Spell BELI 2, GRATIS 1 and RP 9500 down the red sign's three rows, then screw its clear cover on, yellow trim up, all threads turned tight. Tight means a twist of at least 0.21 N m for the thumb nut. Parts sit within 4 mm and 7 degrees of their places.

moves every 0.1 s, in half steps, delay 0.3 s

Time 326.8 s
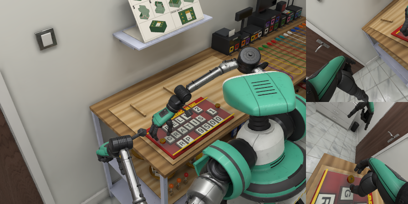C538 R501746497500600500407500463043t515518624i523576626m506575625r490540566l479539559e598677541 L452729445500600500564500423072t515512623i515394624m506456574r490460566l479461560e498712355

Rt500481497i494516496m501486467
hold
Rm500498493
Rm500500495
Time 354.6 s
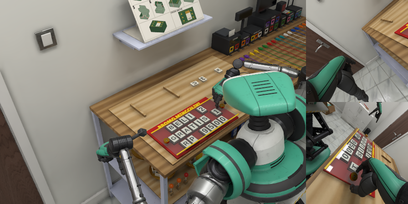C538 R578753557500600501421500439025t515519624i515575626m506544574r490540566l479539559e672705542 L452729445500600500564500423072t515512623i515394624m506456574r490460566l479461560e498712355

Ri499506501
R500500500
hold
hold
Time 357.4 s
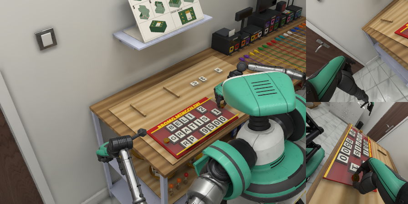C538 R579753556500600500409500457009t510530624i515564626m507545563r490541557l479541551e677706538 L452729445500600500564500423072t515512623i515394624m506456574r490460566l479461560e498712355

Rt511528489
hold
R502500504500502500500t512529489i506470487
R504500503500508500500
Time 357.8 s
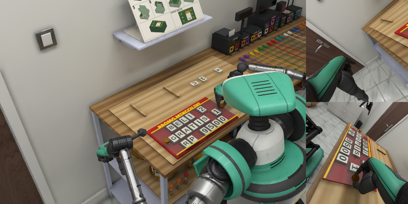C538 R579753556500600500409500458010t510530624i515564626m507545562r490543556l478542551e677706538 L452729445500600500564500423072t515512623i515394624m506456574r490460566l479461560e498712355

R504500503500514500500
R504500503500512500500
Rt513530488
hold
R502500504502502499500
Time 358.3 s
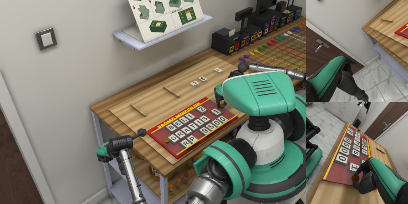C538 R579753556500600500407500463010t510530624i515564626m507545562r490543556l478542551e678706537 L452729445500600500564500423072t515512623i515394624m506456574r490460566l479461560e498712355

Rt515530488
hold
hold
R504500503500508500500
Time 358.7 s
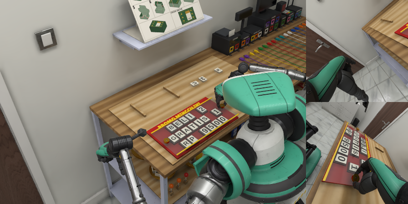C538 R579753556500600500407500464010t510530624i515564626m507545562r490543556l478542551e678706537 L452729445500600500564500423072t515512623i515394624m506456574r490460566l479461560e498712355

R504500503500512500500
hold
R502500504502506499500t516530488
hold
hold
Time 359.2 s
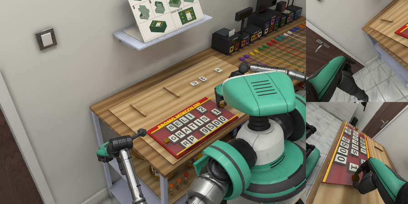C538 R579753556500600500405500468010t510530624i515564626m507545562r490543556l478542551e679706536 L452729445500600500564500423072t515512623i515394624m506456574r490460566l479461560e498712355

R502500504500488500500t517530488i505471488
R502500504500474500500t514523492i504477492
R503500501500480500500t504508498i500492498
Rt497500500i499500500
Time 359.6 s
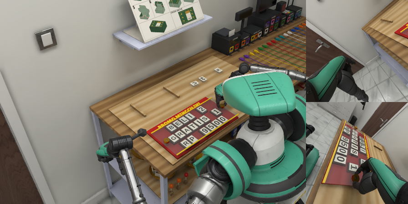C538 R579753556500600500405500468010t510530624i515564626m507545562r490543556l478542551e679706537 L452729445500600500564500423072t515512623i515394624m506456574r490460566l479461560e498712355

Rt497499500i499501500
Rt498498500i499501500
R501500502t500498499i500501499
Rt501494500i500504499m500499502r500499501l500499501
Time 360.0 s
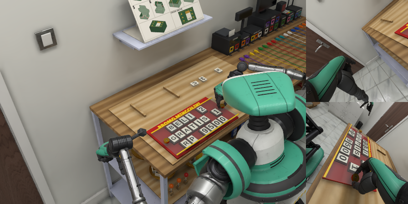C538 R579753556500600500410500457012t511528624i515566626m507545562r490543556l478542551e677706538 L452729446500600500564500423072t515512623i515394624m506456574r490460566l479461560e498712355

Rt503490500i500510499m500499506r500497503l500500503
Rt503492500i499510499r500498506l501498505
Rt503496500i500505500m500500506r500499504l500499503
Rm500500506r500500503l501498505
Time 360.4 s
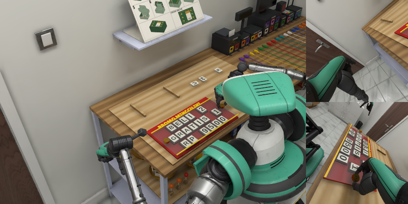C538 R579753556500600500410500457017t511525624i515569626m507544563r490542556l478541552e677706538 L452729446500600500564500423072t515512623i515394624m506456574r490460566l479461560e498712355

Ri500498500m500500505r500500502
R500498500m500500504l501499503
R500492500i500499500r500500502l500500502
R500484500t501500500r500500502
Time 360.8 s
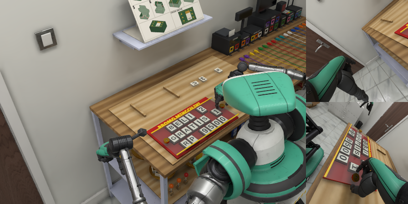C538 R579753556500600500410500457026t514519624i515576625m507544571r490540562l478539557e677706538 L452729445500600500564500423072t515512623i515394624m506456574r490460566l479461560e498712355

R500480500r500500502
R500480500r500500502
R500480500
R498478496
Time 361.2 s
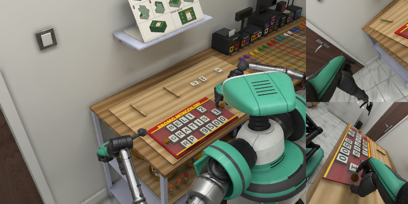C538 R579751556500600500410500457026t514519624i515575625m507544574r490540564l478539559e677706538 L452729446500600500564500423072t515512623i515394624m506456574r490460566l479461560e498712355

R486478489
R471478476500502500500
R451484461500504500500t500504500i500495500m500500499l501500499
R435490446500506500500t500501500i500499500m499500500l501500500e462486527
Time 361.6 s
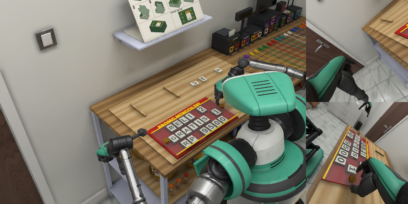C538 R579746556500600500410500457026t515519624i515575625m507544574r490540566l478539560e676705539 L452729446500600500564500423072t515512623i515394624m506456574r490460566l479461560e498712355

R421496435500508500500t500506499i500494499m500500499l500500499e449480533
R412498429500510500500t500499500i500501500m500500501l500500501
R407500424500510500500
R407498424500508500500t500497501
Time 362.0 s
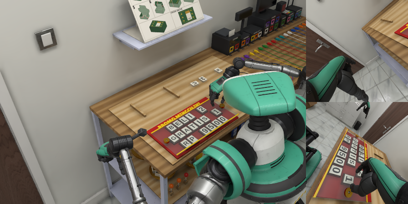C538 R567744547500600500408500460022t515521624i515573625m506544574r490540566l479539559e669702544 L452729446500600500564500423072t515512623i515394624m506456574r490460566l479461560e498712355

R407498424500508500500e406472531
R407500424499510503500
R405498425499510503500
R407500424501510502500
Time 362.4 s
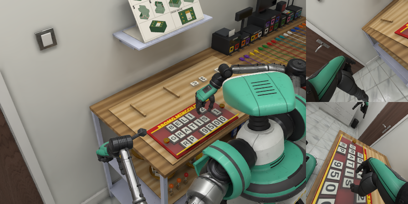C538 R550744533501600500406501466023t515520624i515573625m506544574r490540566l479539560e655699551 L452729446500600500564500423072t515512623i515394624m506456574r490460566l479461560e498712355

R407500424501510502500e383470495
R408500426499510503500e388472486
R416502433501508502500e395478478
R426504442501508502500
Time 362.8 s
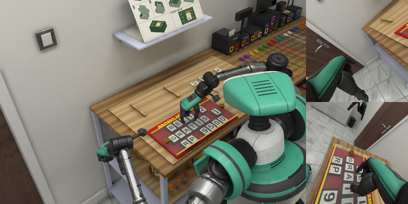C538 R528744515501600500404501473024t515520625i515573625m506544574r490540566l479539560e626692554 L452729446500600500564500423072t515512623i515394624m506456574r490460566l479461560e498712355

R441510455
R458514467499504503500
R474516481498504501500
R487512491
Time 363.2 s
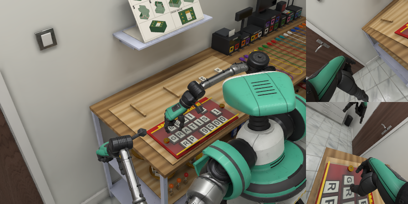C538 R511744501501600500402501479024t515520625i515573625m506544574r490540566l479539560e606689549 L452729445500600500564500423072t515512623i515394624m506456574r490460566l479461560e498712355

R495506498
R499502498
hold
hold
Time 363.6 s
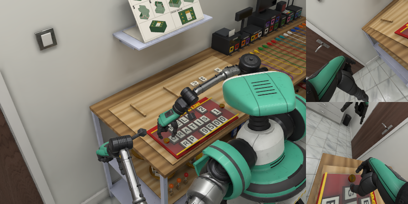C538 R506748497501600500402500481024t515520625i515573625m506544574r490540566l479539560e601690548 L452729446500600500564500423072t515512623i515394624m506456574r490460566l479461560e498712355

hold
R500508500t500502500i500499500
R502516499
R502522499
R500522500
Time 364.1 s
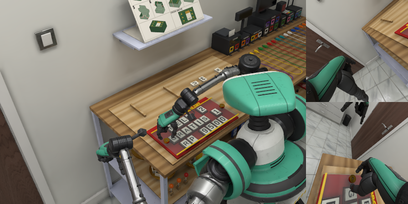C538 R506748497500600500402500481024t515520625i515573625m506544574r490540566l479539560e601690548 L452729445500600500564500423072t515512623i515394624m506456574r490460566l479461560e498712355

R500516500
R500508500
R500504500
hold
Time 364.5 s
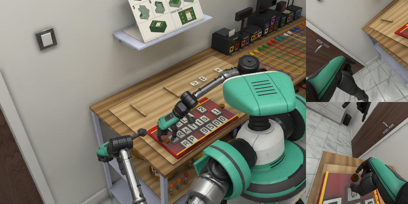C538 R506753497500600500402500481022t515521625i515573625m506544574r490540566l479539560e601693548 L452729445500600500564500423072t515512623i515394624m506456574r490460566l479461560e498712355

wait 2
Rt500506500i500495500
Rt500511500i500489500
Rt500512500i500488500
Rt500504499i500496499l500500499
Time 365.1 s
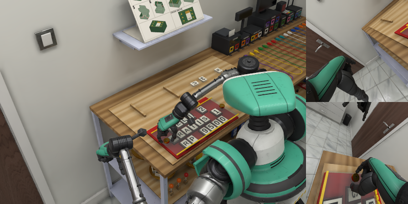C538 R506753497500600500402500481022t515522625i515572625m506544574r490540566l479539560e601693548 L452729445500600500564500423072t515512623i515394624m506456574r490460566l479461560e498712355

Rt501515494i502484494m500500498r500500498l500500498
Rt503530486i505470486m500500497r500500497l500500497
Rt505538481i507462480l501500497
Rm500500497r500500497
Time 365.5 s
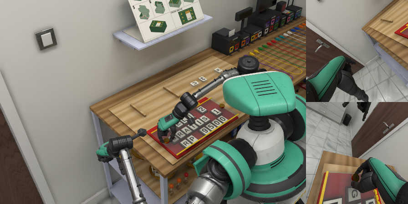C538 R506753496500600500402500481011t515529625i515567626m506544575r490540566l479539560e601693548 L452729445500600500564500423072t515512623i515394624m506456574r490460566l479461560e498712355

R501498497503500501500t505538481i505462480m500500497r500500497l501501497
Rm500500497
R500498500500500500500m500500497r500500497l500500498
Rm500500497r500500497l500500498
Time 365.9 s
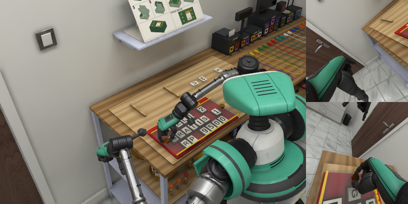C538 R506753497500600500402500481008t515531623i517565625m506544571r490540562l479539556e601693548 L452729446500600500564500423072t515512623i515394624m506456574r490460566l479461560e498712355

hold
Rm500500497r500501498l500501498
R501498502500502500500e498488496
R500498500500512500500t507538481m500500497e498486496
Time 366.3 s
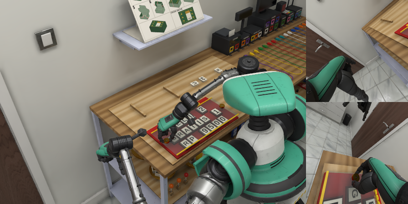C538 R506753496500600500402500481008t514531624i515565625m507544568r490540559l479540554e601693548 L452729445500600500564500423072t515512623i515394624m506456574r490460566l479461560e498712355

R500498500500524500500m500501498r499501499l500501499
R500498500500534500500
R502498499500536500500
R500498500500524500500t510538481r500501499
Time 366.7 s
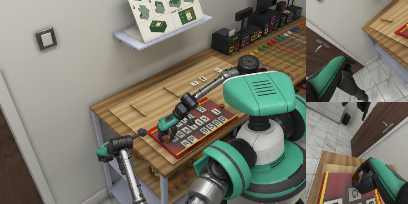C538 R506753496500600500401500486009t513531624i515565625m507544564r491541557l479541552e600691547 L452729445500600500564500423072t515512623i515394624m506456574r490460566l479461560e498712355

R501498502502510499500
R501498502502504499500
Rt514538481r500501499
hold
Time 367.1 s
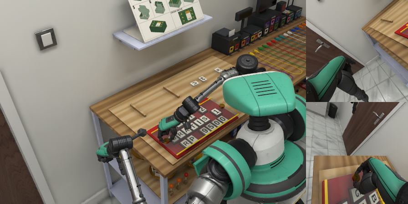C538 R506753496500600500400500506009t509531623i516565625m507545563r490542556l478542551e598690546 L452729445500600500564500423072t515512623i515394624m506456574r490460566l479461560e498712355

hold
R501498502500506500500
R501498502500510500500t515538481i506463481
R501498502500508500500
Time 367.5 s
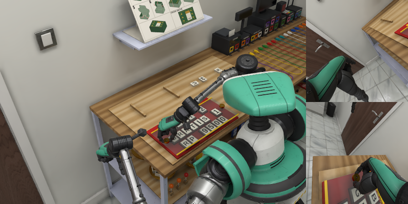C538 R506753496500600500400500507009t510531623i516565625m507545563r490543556l478542551e598689546 L452729445500600500564500423072t515512623i515394624m506456574r490460566l479461560e498712355

hold
Rt516538480
hold
hold
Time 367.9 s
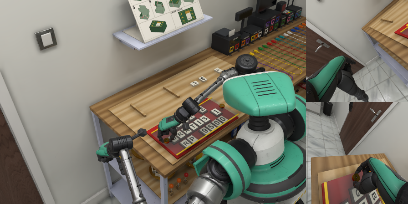C538 R506753496500600500401500511009t510531623i517565625m507545563r490543556l478542551e597689546 L452729445500600500564500423072t515512623i515394624m506456574r490460566l479461560e498712355

Rt517539480i506463481
hold
hold
R503498501500504500500
Rt518539479
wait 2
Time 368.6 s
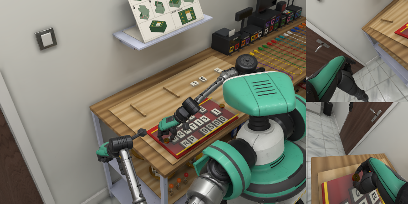C538 R506753496500600500401500511009t511531623i516565625m507545563r490543556l478542551e597689546 L452729445500600500564500423072t515512623i515394624m506456574r490460566l479461560e498712355

R501498502502488499500
R501498502502478499500t515530488i504471488
R500498500500484500500t505511497i501490497
Rt498500500i500501500
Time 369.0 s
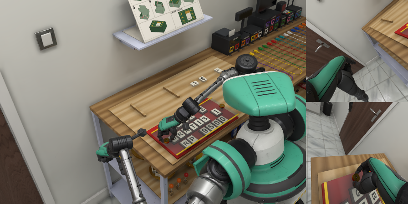C538 R506753496500600500400500507009t512531623i516565625m507545563r490543556l478542551e598690546 L452729445500600500564500423072t515512623i515394624m506456574r490460566l479461560e498712355

R502498499t498499499i500501500
Rt499499499i500502500
Rt500498500i500502500
Rt501493500i500505500m500500502r500499501l500499501
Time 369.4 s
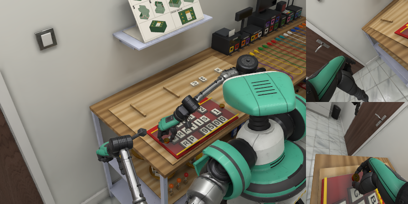C538 R506753496500600500400500500012t511529624i516567625m507545563r490543556l478542551e599690547 L452729446500600500564500423072t515512623i515394624m506456574r490460566l479461560e498712355

Rt502489501i499510500m500499505r500497503l500499504
Rt503492501i499508500m500500506r500498506l500499503
Ri499503500m500500506r500499504l501498505
R500498500t502499500i500498500m500500506r500500503l500500503
R500492500i500498500r500501504l500500503e501488497
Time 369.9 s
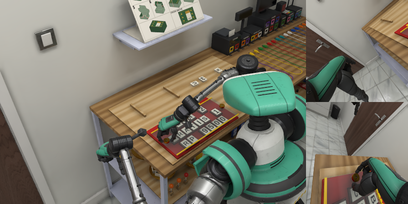C538 R506753496500600500400500500024t512521624i516575625m507544566r490541558l478541553e599690547 L452729446500600500564500423072t515512623i515394624m506456574r490460566l479461560e498712355

R500484500t501500500m500499503l500500502
R502480499r500501503
R502478499r500500502l501500501
R500478500l501500501
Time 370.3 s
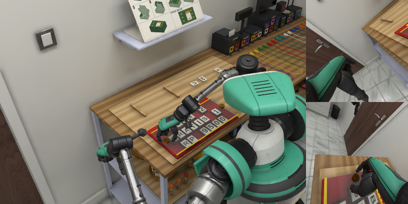C538 R506752496500600501400500500026t514519624i515575625m507544573r490541563l478540557e599688546 L452729446500600500564500423072t515512623i515394624m506456574r490460566l479461560e498712355

R500476500r500499501
R503466501
R510454507t500497500i499503500
R527444520500502500500t500491500i499509500
